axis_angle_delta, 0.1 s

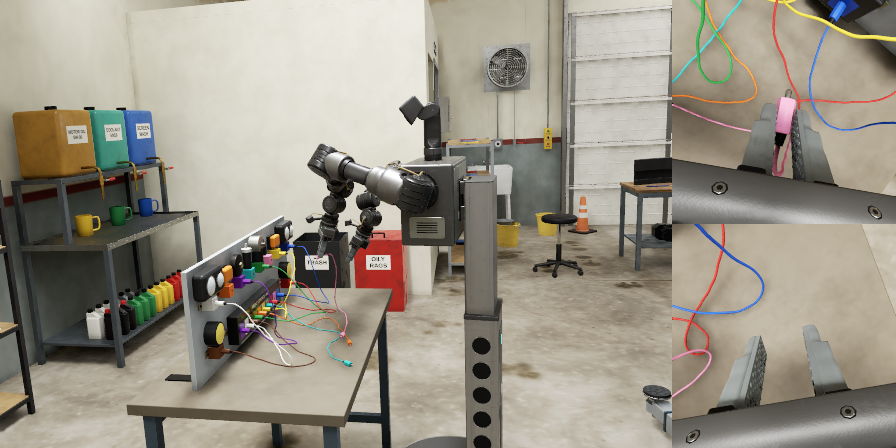R 480 -319 986, 50 0 -87, 0 -100 0, 33. L 520 -70 1065, 32 6 -95, 47 -88 10, 14. Base. Camera -303 2064 1584, 33 -93 -17, -95 -32 -5

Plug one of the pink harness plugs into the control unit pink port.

right position: 0.0 -0.1 -0.1; rotation: -0.25 0.53 -0.81 0.1
left position: 2.3 1.1 -6.9; rotation: 0.34 -0.50 -0.80 11.9; gripper: 0.8
base: 0.0 0.0 0.0
